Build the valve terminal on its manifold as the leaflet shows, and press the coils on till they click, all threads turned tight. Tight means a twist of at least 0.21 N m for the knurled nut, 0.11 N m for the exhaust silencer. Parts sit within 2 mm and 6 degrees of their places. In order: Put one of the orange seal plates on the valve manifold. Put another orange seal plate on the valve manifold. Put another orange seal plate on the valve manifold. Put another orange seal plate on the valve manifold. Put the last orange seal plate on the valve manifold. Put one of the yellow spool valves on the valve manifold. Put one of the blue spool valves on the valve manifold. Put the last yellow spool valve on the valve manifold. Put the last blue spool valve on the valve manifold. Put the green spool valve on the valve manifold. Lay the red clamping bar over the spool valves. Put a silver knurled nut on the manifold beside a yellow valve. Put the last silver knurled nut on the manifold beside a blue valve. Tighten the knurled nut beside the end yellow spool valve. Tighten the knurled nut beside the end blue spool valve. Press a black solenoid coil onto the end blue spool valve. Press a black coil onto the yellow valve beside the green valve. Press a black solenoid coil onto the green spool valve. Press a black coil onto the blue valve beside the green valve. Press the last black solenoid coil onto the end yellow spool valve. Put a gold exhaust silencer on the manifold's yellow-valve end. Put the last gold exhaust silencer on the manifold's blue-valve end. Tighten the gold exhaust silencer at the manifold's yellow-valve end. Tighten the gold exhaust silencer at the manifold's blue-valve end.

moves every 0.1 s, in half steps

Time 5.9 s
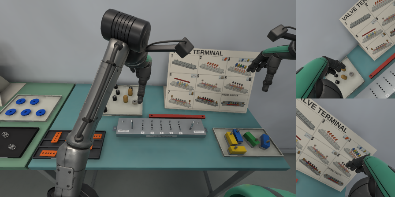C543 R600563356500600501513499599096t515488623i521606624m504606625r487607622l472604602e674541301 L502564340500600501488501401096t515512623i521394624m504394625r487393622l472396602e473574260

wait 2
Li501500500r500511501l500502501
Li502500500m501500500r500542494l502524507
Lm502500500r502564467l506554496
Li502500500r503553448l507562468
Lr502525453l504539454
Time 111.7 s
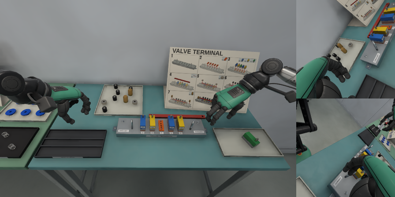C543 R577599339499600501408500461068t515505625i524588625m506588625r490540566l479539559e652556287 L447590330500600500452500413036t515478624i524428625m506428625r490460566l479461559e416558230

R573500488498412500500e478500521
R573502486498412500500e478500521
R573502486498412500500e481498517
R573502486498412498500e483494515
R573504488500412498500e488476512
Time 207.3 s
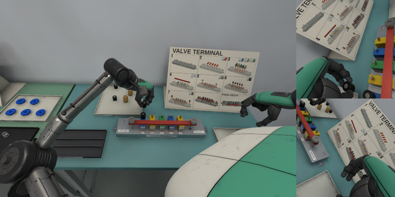C543 R598590333500600501448499586036t515521624i523573625m506572625r490540566l479539560e670583266 L502602360499600501428500430012t515466623i525439625m505439624r490458556l478458551e431591291

L548500443498520500500t503473489i496515494m501513494r500499500
L530510465498512500500
L515514484498506500500t503474489
L505508495
L500502498
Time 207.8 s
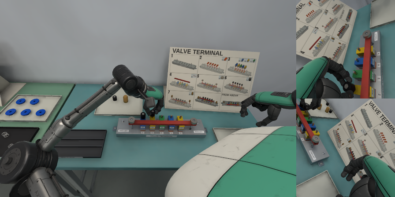C543 R598590333500600501448499586036t515521624i523573625m506572625r490540566l479539560e670583266 L511603350499600501420500440013t515467623i524439625m507439625r490457556l478458551e431592291

hold
hold
L500500502503500496500
L501502504505500495500
L502504502
L500504500
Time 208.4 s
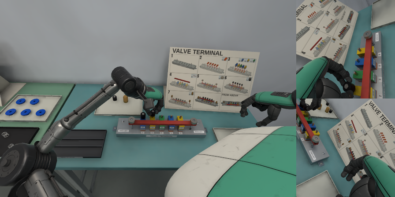C543 R598590333500600501448499586036t515521624i523573625m506572625r490540566l479539560e670583266 L511604350501600503420503440013t515467623i524439625m507439625r490457556l478458551e431593290

L500506500
L500506500
L500508498
L500508498
hold
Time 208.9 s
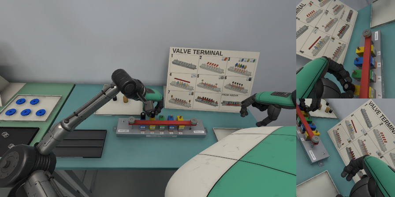C543 R598590334500600501448499586036t515521624i523573625m506572625r490540566l479539560e670583266 L511606350501600503420503440013t515467623i524439625m507439625r490457556l478458551e430594289

hold
hold
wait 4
L500506498
L500514498t504474489i497514495
L500518498
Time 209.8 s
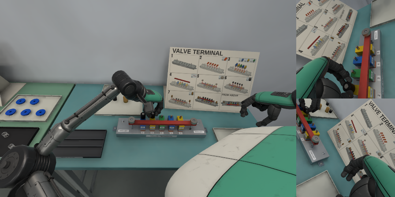C543 R598590334500600501448499586036t515521624i523573625m506572625r490540566l479539560e670583266 L511607350501600503420503440013t515467623i524439625m507439625r490457556l478458551e430594289

L500518498
L500518498e495500493
L500522500
L500524500t505473489i497515495
Lt505472488i497515494m499514494
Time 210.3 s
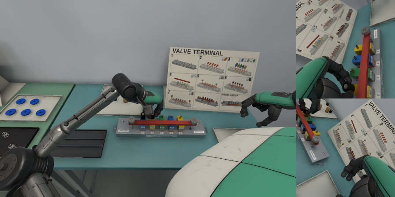C543 R598590333500600501448499586036t515521624i523573625m506572625r490540566l479539560e670583266 L511609350502600504420504440013t515467623i523440625m507439624r490457556l478458551e429594288

L500514498t504470487
L498506498
L500496498
L500488498i498516494m499515493
L500488498
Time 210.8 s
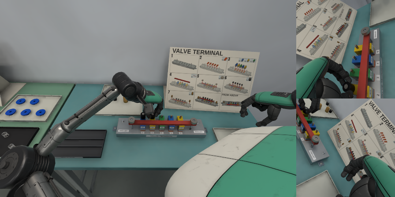C543 R598590334500600500448499586036t515521624i523573625m506572625r490540566l479539560e670583266 L511608350501600503420503440013t514467623i523439625m507438625r490457556l478458551e430594288

hold
hold
L500492498t502485495i499508497m499508497
Lt500501500i499500500m500501500
L500494498i500499500m500499500
L500494500i499500500
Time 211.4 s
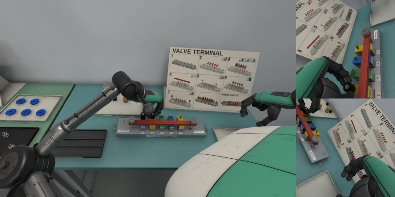C543 R598590334500600501448499586036t515521624i523573625m506572625r490540566l479539560e670583266 L511607350501600503420503440017t514469624i524438626m506437626r490457556l478458551e430594288

L498480500i500500499m500500499
L491464505500496500500t500500499i500499500m500499500
L465462529500484500500t500507500i500493500m500493500r500501502l500501501
L434474556498474502500r500502504l501502504
L413490572498466502500r500501503l500501503
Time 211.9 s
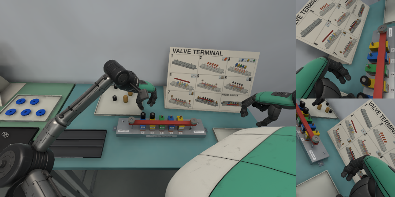C543 R598590333500600501448499586036t515521624i523573625m506572625r490540566l479539560e670583266 L502600358501600502428502430029t514475624i524431625m507430625r490459559l478459553e430591289

L408504578498464500500t501503501r500501506l501502505
L405512579498464500500i500499500l500500503e495494493
L405516581500464502500r500501505l500500503
L405518581500464502500l500500502
L408522578500464502500r500500502
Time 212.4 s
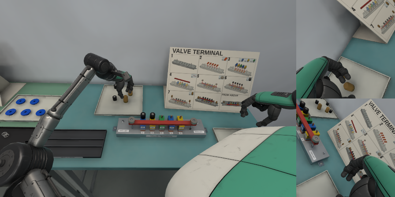C543 R598590333500600501448499586036t515521624i523573625m506572625r490540566l479539560e670582266 L477603378501600500454501411032t515477625i524430626m507430625r490460565l478460558e430590289

L413524572500466502500
L424524564500468500500r500500501l501500501
L441524551500476500500
L459522536500482502500
L479516519l500501501
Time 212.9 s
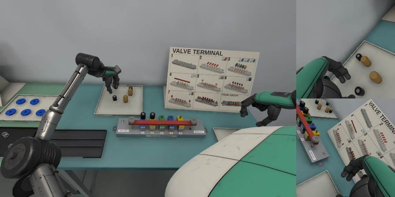C543 R598590333500600501448499586036t515521624i523573625m506572625r490540566l479539560e670582266 L461609391501600499475499403032t515477625i524430626m507430625r490460566l479460559e433591293

hold
hold
hold
L506524499502498500500
L511548498
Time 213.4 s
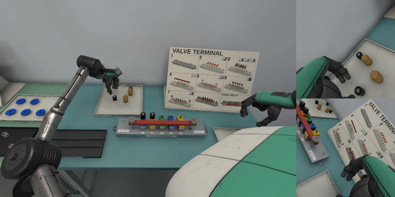C543 R598590333500600501448499586036t515521624i523573625m506572625r490540566l479539560e670582266 L462613392500600500476500403032t515477625i524430626m507430625r490460566l478461560e433592293

L507558497e489516484
L502548498
L500536500
L500524500
L500512500
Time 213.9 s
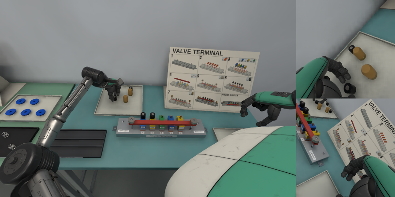C543 R598590333500600501448499586036t515521624i523573625m506572625r490540566l479539560e670583266 L462623392500600500476500403032t515477625i524430626m507430625r490460566l478461560e432595290

L500504498
hold
hold
L500498500t500497500i500503500m500503500
Lt500491500i500509500m500508500
Lt500493500i500507500m500507500
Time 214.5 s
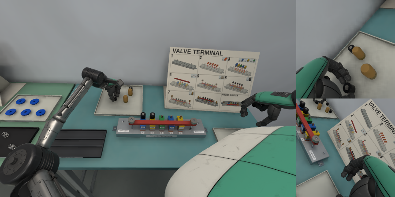C543 R598590333500600501448499586036t515521624i523573625m506572625r490540566l479539560e670583266 L462623391500600500476500403022t515472625i524435626m507434625r490460566l478461560e431595290

Lt501490498i499505499m500504499r500500499l501500499
Lt500499500i500503500m500502500r501500500l501500500
Li500503500m500501500r500499500
Lt501488497i499508498m499507498r500500499l500499499
Lt502474489i498513495m499512494r499500497l500500497
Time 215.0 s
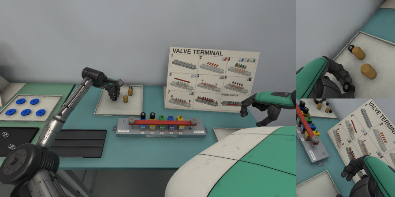C543 R598590333500600501448499586036t515521624i523573625m506572625r490540566l479539560e670583266 L462623392500600500476500403015t515469624i524439625m506438625r490460565l479461559e431595290

Lt503474489i498511495
Lt502476491i498512496m500511495r500500497l501500497
L500496500t502478492m500512496r500500497
L500478498t502478492i498513496l501499498
L507458495500504500500t502476491m499513495r500500497l500500498
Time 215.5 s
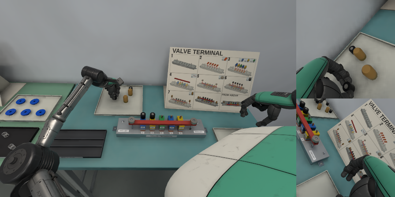C543 R598590334500600501448499586036t515521624i523573625m506572625r490540566l479539560e670583266 L462621391500600500476500403013t515467624i524439625m506438625r490460561l479460555e432595290

L535444475500514500500
L567440454500524500500t502476491r500499497l500500498
L585444439502530500500
L595452431500532500500t502475490i497513495m500513494r500499498l500499498
L598460427498532500500t503473488i497514494m500514493r500499498e498486500
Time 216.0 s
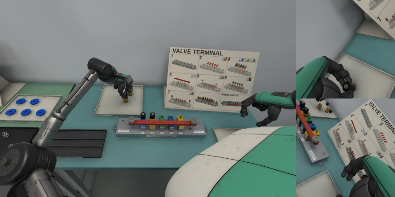C543 R598590333500600501448499586036t515521624i523573625m506572625r490540566l479539560e670583266 L481607378500600501455501411013t515467624i523439625m506438625r490459558l479460552e431592290

L601464430498534500500t503473489l500499499
L601468428500534500500r500499499l500499499
L604472426498534500500t503472488r499499499
L601476428498532500500i498514495
L601480430498532500500r500499499l500499500
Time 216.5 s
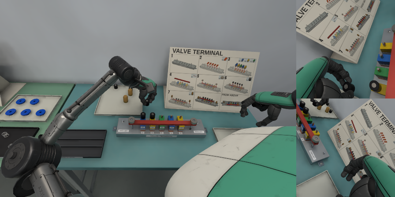C543 R598590333500600501448499586036t515521624i523573625m506572625r490540566l479539560e670583266 L505600362500600501433500426013t515467624i523440625m506438625r490458556l478459551e433590293

L590490438500528500500
L574502448500524500500t502473489
L546516465498516498500
L523522484498508498500
L505516495
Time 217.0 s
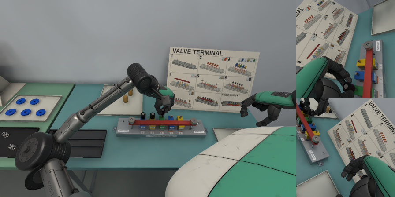C543 R598590333500600501448499586036t515521624i523573625m506572625r490540566l479539560e670583266 L521602351500600501421500439013t515467624i524440625m506438625r490457556l478458551e438592298

L500506498500502500500t502474489i498513495m499513494
hold
hold
L500502498500500498500t502475490
L500504498501500496500
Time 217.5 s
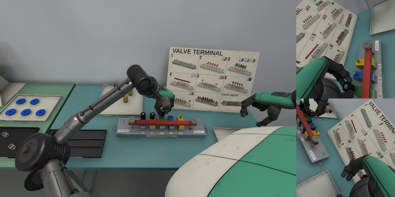C543 R598590333500600501448499586036t515521624i523573625m506572625r490540566l479539560e670583266 L521603350501600501420501440013t515467624i524440625m506438625r490457556l478458551e437592297

L500504498
L500504498
L500506500
L500508500
L500508500e496496497
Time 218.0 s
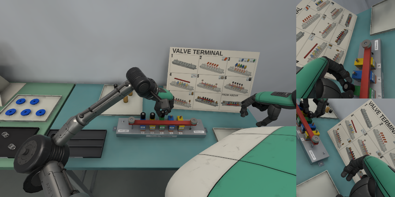C543 R598590333500600501448499586036t515521624i523573625m506572625r490540566l479539560e670583266 L521605350501600501420502440013t515467624i524440625m506438625r490457556l478458551e437594296

L500508500
L500504500
hold
hold
L500508498
L500516498
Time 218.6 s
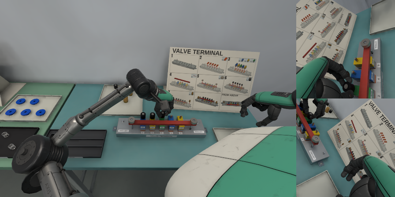C543 R598590333500600501448499586036t515521624i523573625m506572625r490540566l479539560e670583266 L521606350502600501420502440013t515467624i524440625m506438625r490457556l478458551e436593296

L500520500
L500518500
L500520500
L500524500
L500526500t503473489i497513495
